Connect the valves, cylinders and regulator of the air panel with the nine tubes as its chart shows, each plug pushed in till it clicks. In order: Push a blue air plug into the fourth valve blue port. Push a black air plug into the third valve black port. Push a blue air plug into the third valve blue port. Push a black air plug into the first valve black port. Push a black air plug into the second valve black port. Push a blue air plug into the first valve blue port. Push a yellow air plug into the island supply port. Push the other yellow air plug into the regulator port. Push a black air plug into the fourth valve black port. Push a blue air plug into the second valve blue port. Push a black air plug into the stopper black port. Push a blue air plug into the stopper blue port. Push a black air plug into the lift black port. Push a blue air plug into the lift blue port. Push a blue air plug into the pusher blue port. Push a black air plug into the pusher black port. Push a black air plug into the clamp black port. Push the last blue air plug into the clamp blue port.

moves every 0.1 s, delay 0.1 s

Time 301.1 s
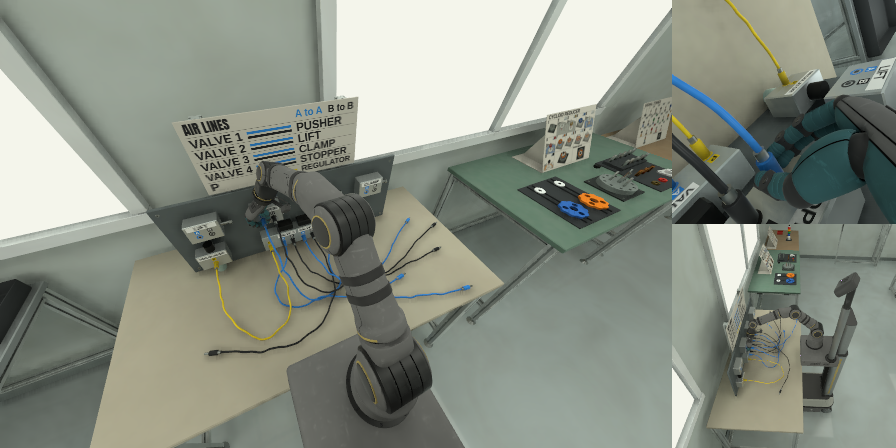C546 R438635381509592539411525462014t516527604i519555606m509554605e501568314

R500500500t498495500i501502500m498503500
Rt498498500
R500499499m498500500
R501497498
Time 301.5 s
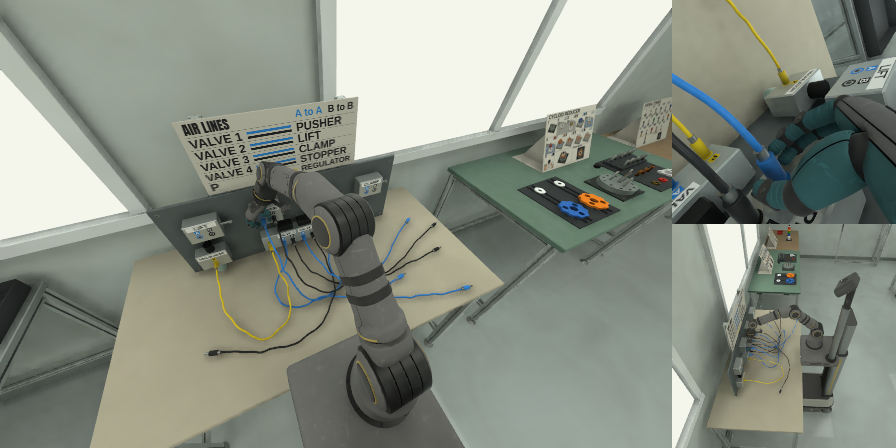C546 R438635381509592539411525462023t514522604i520558606m506558605e501568314

R501493495t499500500
R502486489
R503479482
R505472474499497501500
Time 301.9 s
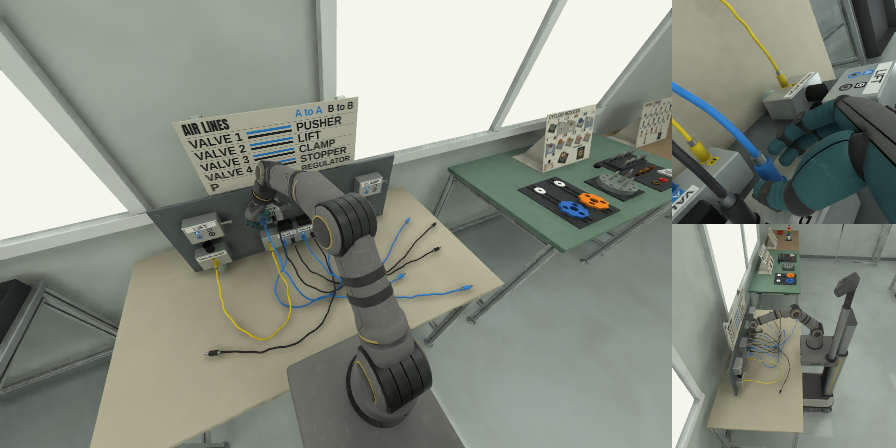C546 R438631377509592539411525462023t513522604i520558606m506558605e502566311

R507469470498494502500
R508470470496488503500
R508473471494483504500
R507480469493479505500
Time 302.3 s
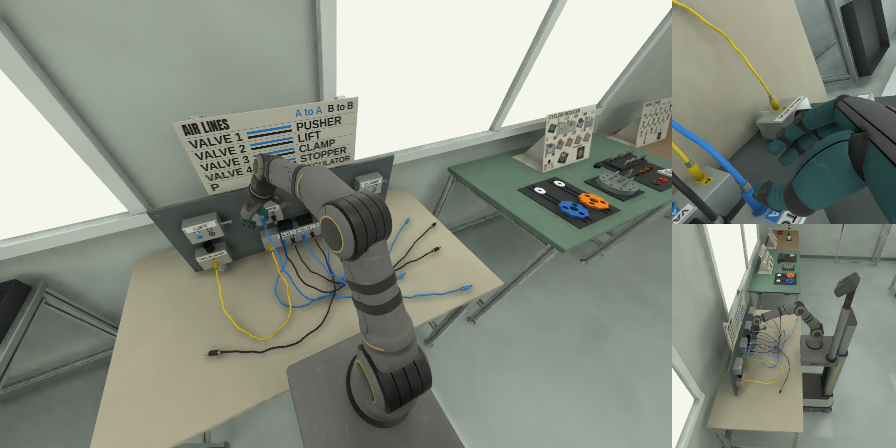C546 R440623369503593537414521453023t513522604i520558606m506558605e506560306

R507486466492476506500
R507491462492475507500
R506493460492474507500
R506495459492474507500
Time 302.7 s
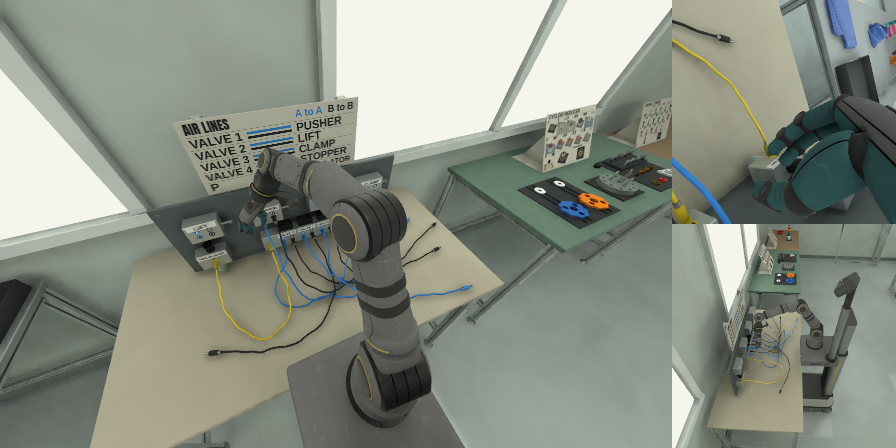C546 R441620358488595529427512432023t513522604i520558606m506558605e510558303

R506496459491474506500
R506498460491475506500
R506499460491475506500
R506500461492475507500
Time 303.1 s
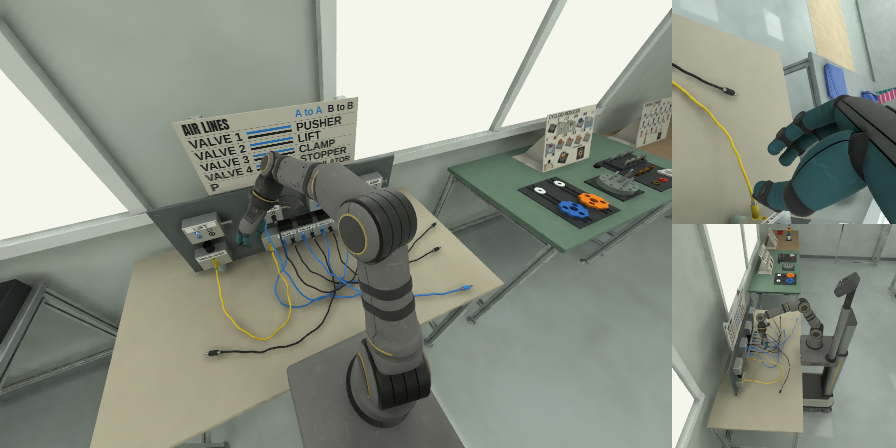C546 R442619345476596516448501415023t513522604i520558606m506558605e512556302

R506500463492476506500
R505500469493480505500e498499498
R504500477495485504500
R502500486497491502500
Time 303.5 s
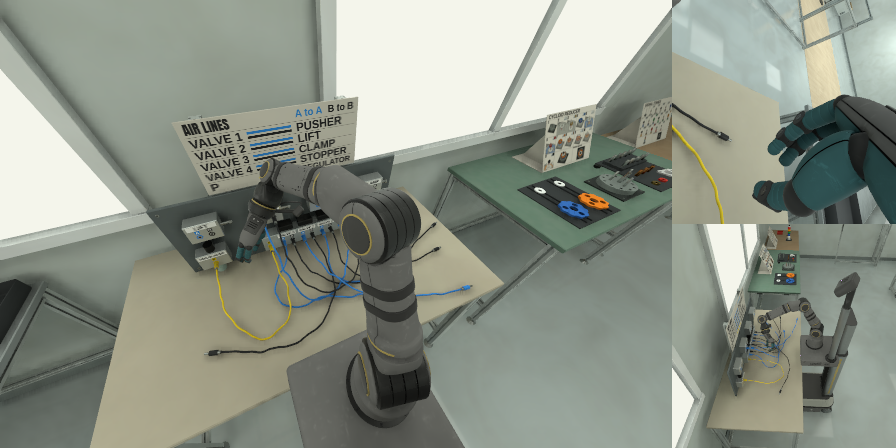C546 R443619334468595503468492405023t513522604i520558606m506558605e512556301

hold
hold
hold
hold
hold
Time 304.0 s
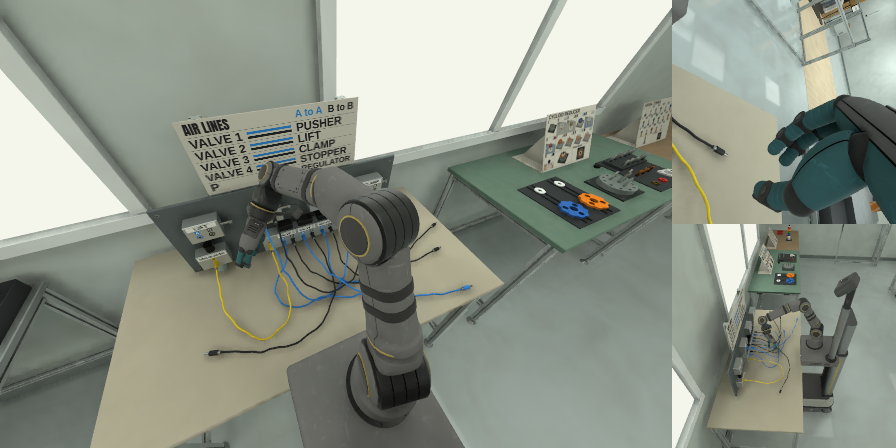C546 R443619332467594501472491404023t513522604i520558606m506558605e512556301

hold
B499504500
B497516500
B495532500
R497500498500500500500 B493546500
B491553499
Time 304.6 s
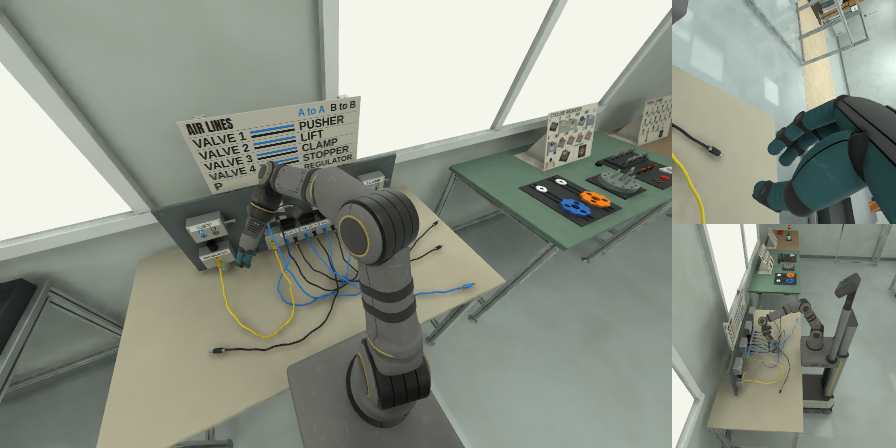C547 R443619332467594500472491404023t513522604i520558606m506558605e509556299

B491554499
R501499500 B492549500
B494537500
B496520500
